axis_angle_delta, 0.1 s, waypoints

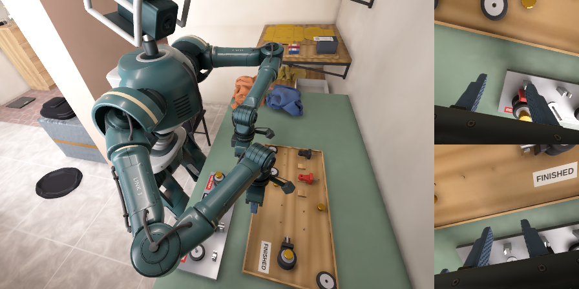R 391 -192 112, -1 0 -100, 3 -100 0, 45. L 320 -26 112, 0 -1 -100, 2 -100 1, 61. Base. Camera 423 -552 703, -27 68 -68, 95 30 -7

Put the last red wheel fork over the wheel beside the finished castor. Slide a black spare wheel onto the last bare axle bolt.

right position: 5.4 6.1 -0.2; rotation: -0.37 -0.07 -0.92 0.5
left position: 3.4 6.3 -0.5; rotation: 0.55 0.44 -0.72 1.2
base: 0.0 0.0 0.0
